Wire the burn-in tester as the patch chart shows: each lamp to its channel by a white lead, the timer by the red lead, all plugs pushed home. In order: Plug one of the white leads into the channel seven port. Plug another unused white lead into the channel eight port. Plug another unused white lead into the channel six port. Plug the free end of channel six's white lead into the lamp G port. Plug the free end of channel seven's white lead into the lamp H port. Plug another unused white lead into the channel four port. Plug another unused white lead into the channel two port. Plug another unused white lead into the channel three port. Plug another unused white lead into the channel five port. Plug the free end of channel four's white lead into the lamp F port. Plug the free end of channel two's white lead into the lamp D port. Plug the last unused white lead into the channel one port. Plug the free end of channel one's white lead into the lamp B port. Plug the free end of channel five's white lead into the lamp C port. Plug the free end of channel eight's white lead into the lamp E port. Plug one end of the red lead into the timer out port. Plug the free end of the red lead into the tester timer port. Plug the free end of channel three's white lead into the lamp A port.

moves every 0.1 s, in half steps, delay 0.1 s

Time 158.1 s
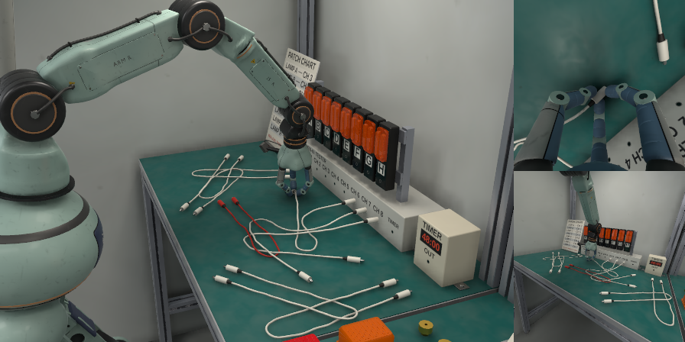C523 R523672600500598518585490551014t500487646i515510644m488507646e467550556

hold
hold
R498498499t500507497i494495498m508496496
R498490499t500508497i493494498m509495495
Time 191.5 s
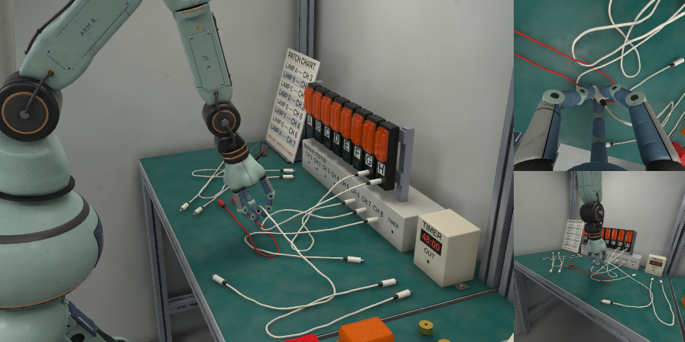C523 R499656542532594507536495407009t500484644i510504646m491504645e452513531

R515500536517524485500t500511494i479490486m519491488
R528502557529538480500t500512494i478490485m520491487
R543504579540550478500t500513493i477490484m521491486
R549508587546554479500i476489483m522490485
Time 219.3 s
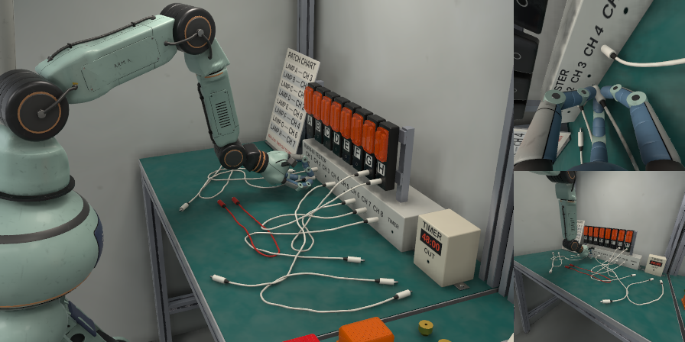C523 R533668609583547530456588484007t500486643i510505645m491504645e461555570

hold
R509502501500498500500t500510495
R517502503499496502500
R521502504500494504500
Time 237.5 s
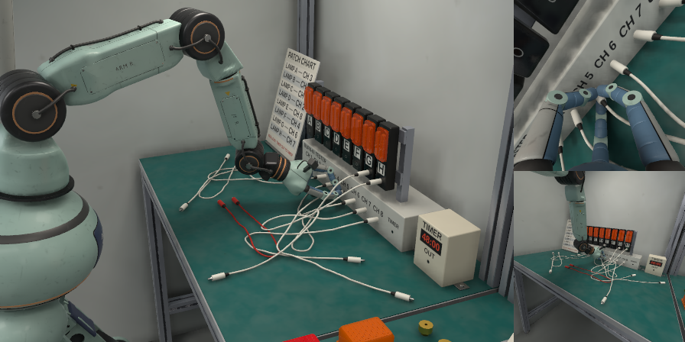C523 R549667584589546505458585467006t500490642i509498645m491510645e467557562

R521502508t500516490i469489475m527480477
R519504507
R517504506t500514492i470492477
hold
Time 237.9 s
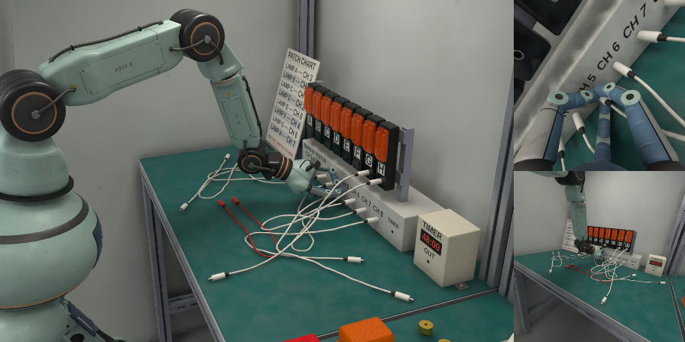C523 R551666585589545505458585467005t500493640i509495644m496514644e467557562

Rt500513493
hold
Rm521476479
R509506501
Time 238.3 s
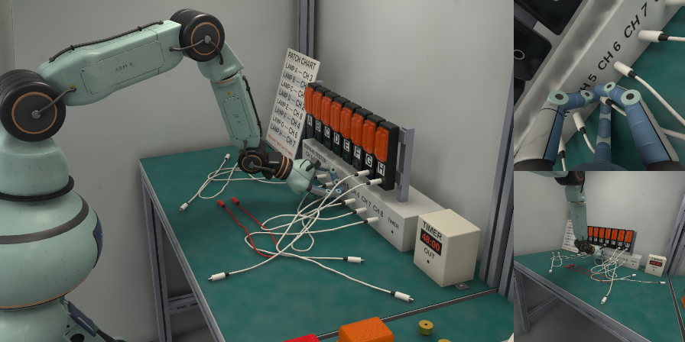C523 R551666585589545505458585467005t500493640i509495644m497514643e467557562

R501506498
R498506496
R495506497
R496504495
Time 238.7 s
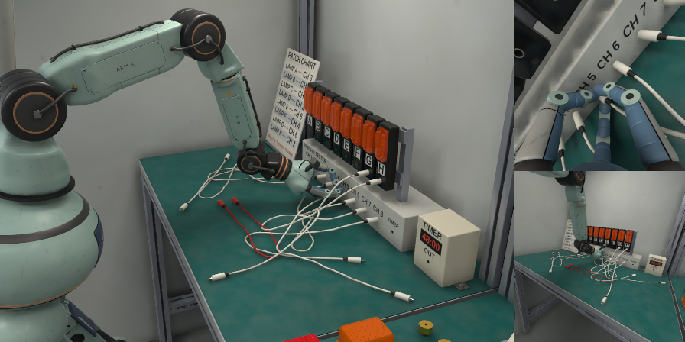C523 R550666585589545505459585467006t500492641i509494644m497513643e467557562

hold
hold
R499506502501510498500
R499506506502518497500
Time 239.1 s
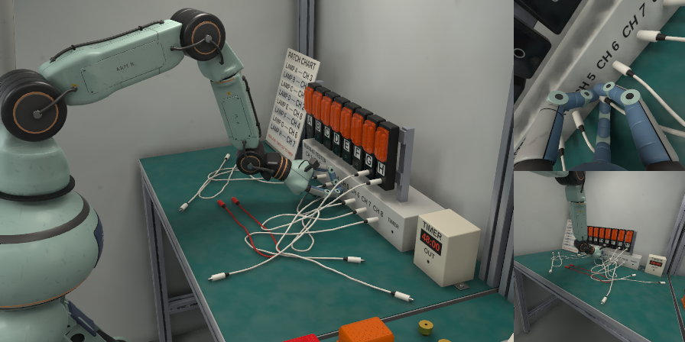C523 R550666585589545504459585468006t500492641i509493644m497513643e467557562

R501506506501514498500
R505506503i468494477
R510506504
R511506505
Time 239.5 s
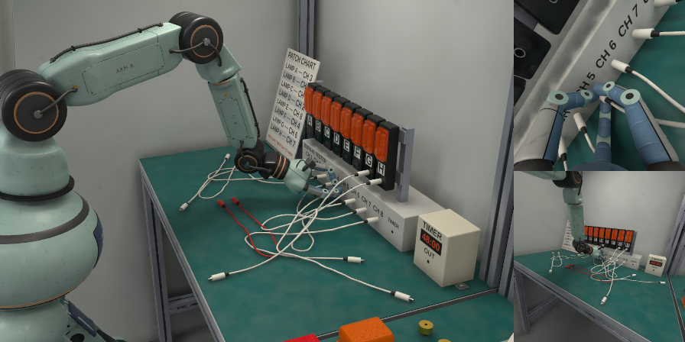C523 R550666586590543498458586472006t500492641i510493644m499513643e465559565

R514506504
R517506506
R517506506
R517508506
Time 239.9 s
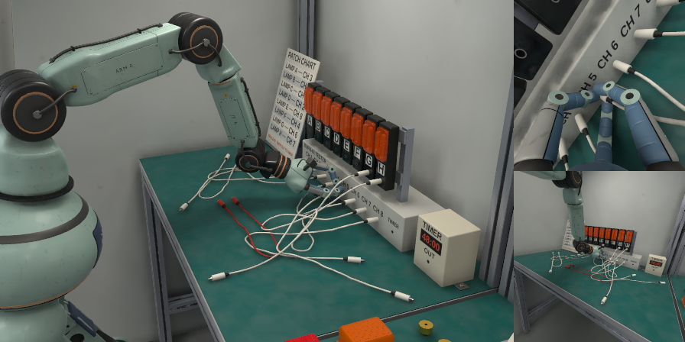C523 R551666586590543497458586472007t500493640i510493644m502514641e465560565

hold
Rm515476483
R515506502
R515506502m513476484
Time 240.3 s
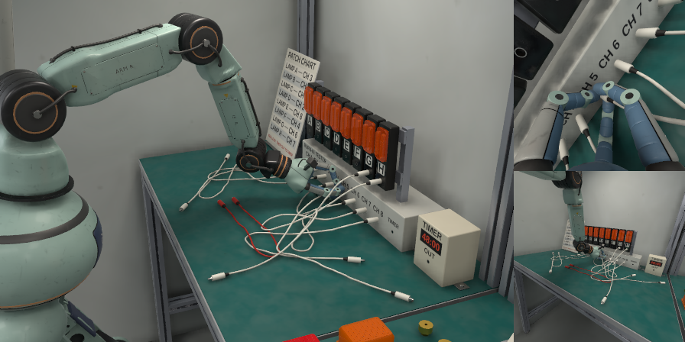C523 R551666586590543497458586472007t500493640i510492643m504514640e465560565

hold
R512506500
R504506498
R496506495i470493478m512480486
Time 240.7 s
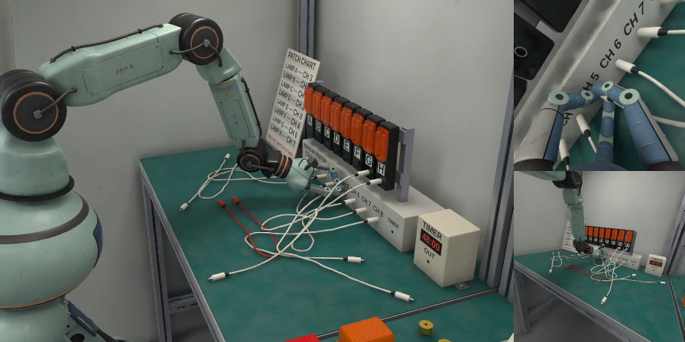C523 R551666587590543498458586472008t500493641i509491643m506514639e465560565

Rt500508496i476496484m508483491
R499506494t500496502i493505496m494492501
Rt500486505i509515502m479500506
Rt500485505i513518503m475503507
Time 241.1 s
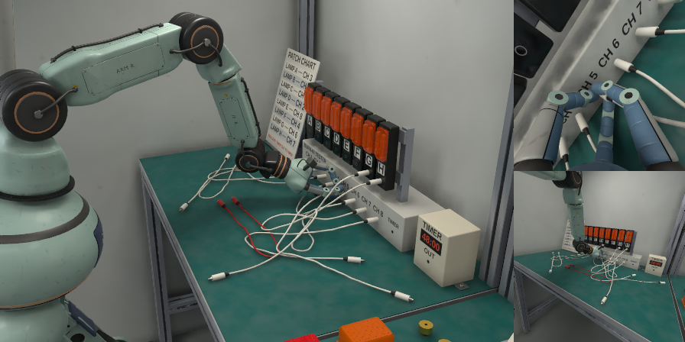C523 R550667586590543498458586472009t500489642i511492642m500513641e465560565

Rt500486505i513517504m477504506
Ri506514503m480500504
Rt500490504i500507501m485498502
Rt500489504m490497501
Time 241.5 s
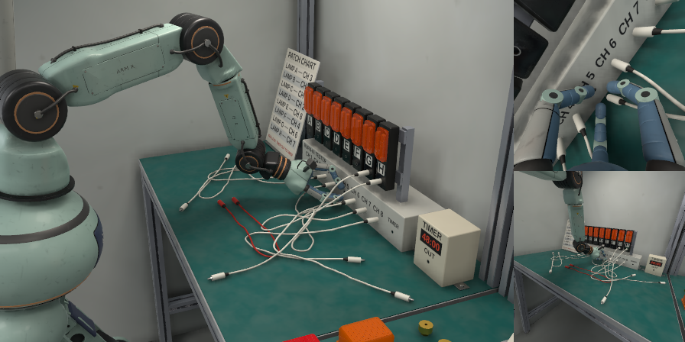C523 R550667586590544498458586472030t500483644i521512647m475513647e465560565

R501498498499488502500t500488504i499500500m495498500
R497500493497476501500t500487505m499499500
R495500492497470501500t500487505m502500500
R495500492498470503500t500489504m504500500
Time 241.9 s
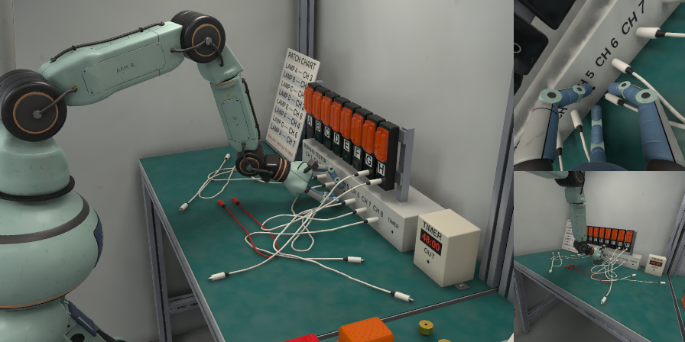C523 R549667585589544510461585464036t500477647i520512646m471511648e467558561

R499500494501480503500m507500499
Rm507500499
R502500501500498500500t500496501
Rt500497500
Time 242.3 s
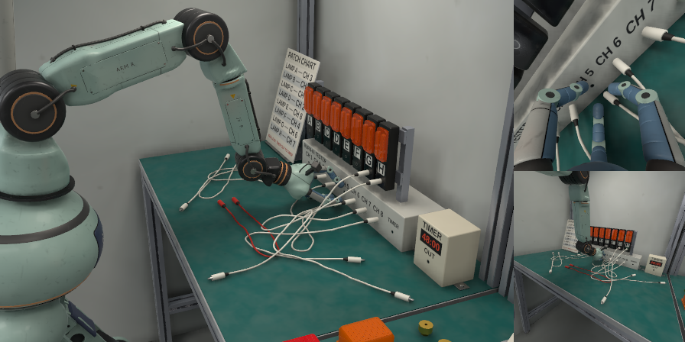C523 R548668585587546517464585461034t500473648i520512646m478511647e469556558

Rt500498500m502500500
Rt500499500
Rt500499500
Rt500501500
Rt500505500i498498500m502499500
R499500497501502510500t500505498i496497498m505498498
R498498496502502523500t500509496i491495496m509495496
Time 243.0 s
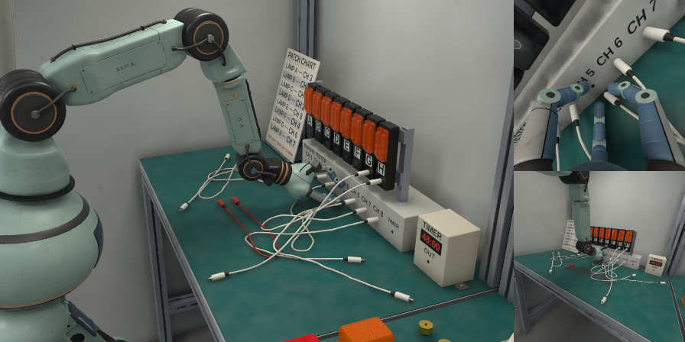C523 R549668585586548517461584461028t500477647i519511646m482511646e469555557

R499498494504502528500t500511495i487493494m513492494
R497500493504502528500t500501500i501501501m499500501
R499500494504502528500t500501501i500500501m500500501
R500498493504502528500t500495503i508504504m492505504
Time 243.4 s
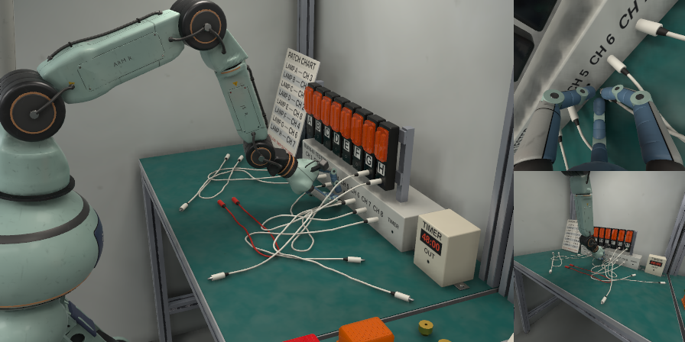C523 R548668583575564517444575464016t500482645i513508644m487507644e468549554

R500498493503504530500
R499500494502504527500t500498501i504502502
R501506498501500517500i501501501
R504516500
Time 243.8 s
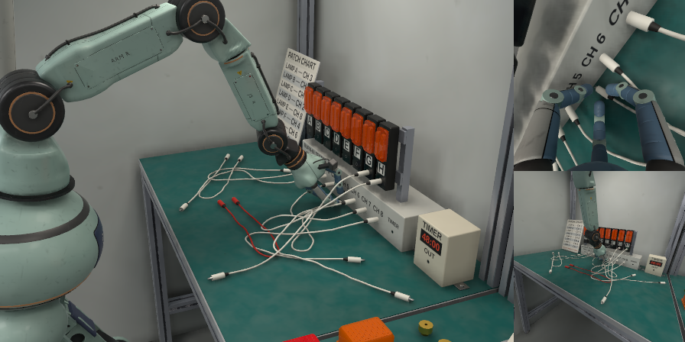C523 R548669582563576517431565467024t500480646i518510647m483510647e468546551

R504516500
R503512502
hold
hold
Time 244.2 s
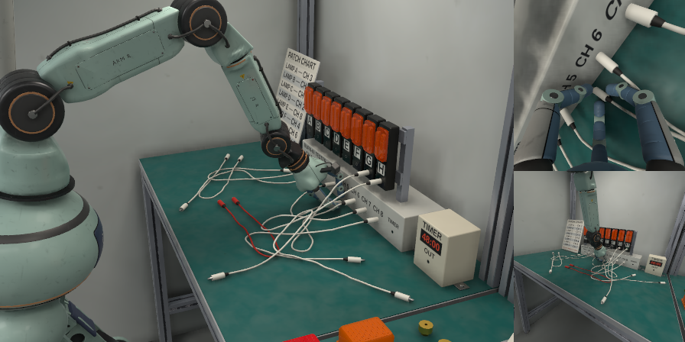C523 R548671583562576517431564466023t500480646i517510647m483510646e469548551

Rt500505500i496497500m503498501
hold
Rt500505500i495497500m504498500
Rt500505500i495497500m505498500
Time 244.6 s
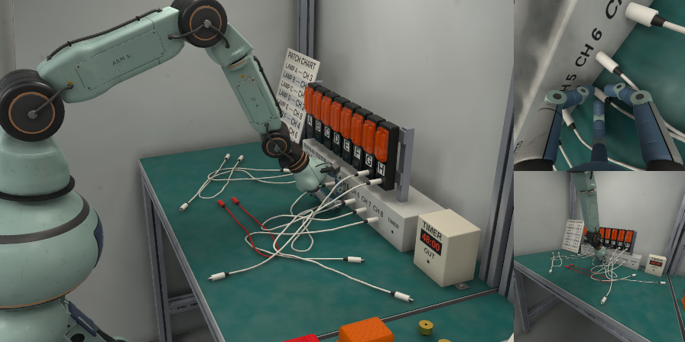C523 R548671583562576517431564466015t500485646i514508647m486507647e469548551

R500502500t500505500i495498500m505498500
Rt500505500i499500499m501500500
Rt500505500m500501499
Rt500505500
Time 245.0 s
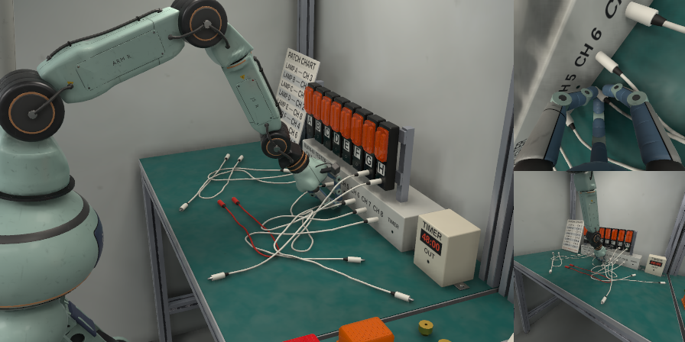C523 R548671583563576517431564466010t500490647i513507647m487506647e469548551

Rt500502498i493497497m507497497
Rt500503497i490495496m511495496
Ri490495496
Rt500503498i490496496m510496496
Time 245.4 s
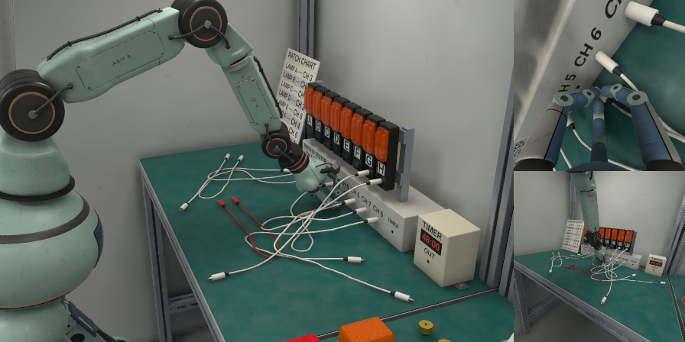C523 R548671583562576517431564466004t500494645i511504646m489504646e469548552

Rt500503498i490496495m510496495
Rt500504498i489496494m511496494
Rt500501500i492498497m508498497
Ri493499497
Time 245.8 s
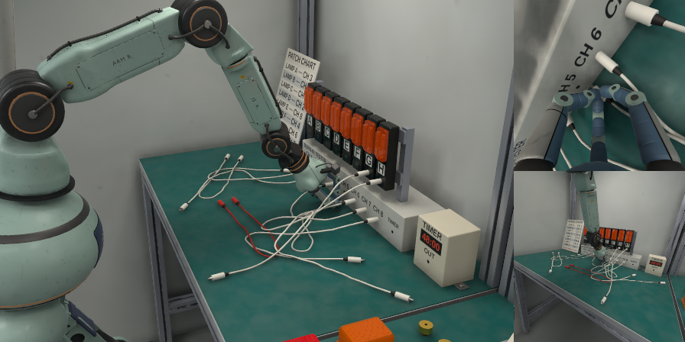C523 R548671583562576517431564466002t500494644i510503646m490503646e469548552

Rt500499500i494499497m506499497
Rt500496501i498502499m502502499
Rt500491502i503505501m497504500
Rt500490502i505506501m495505501
Ri505506501m495505501
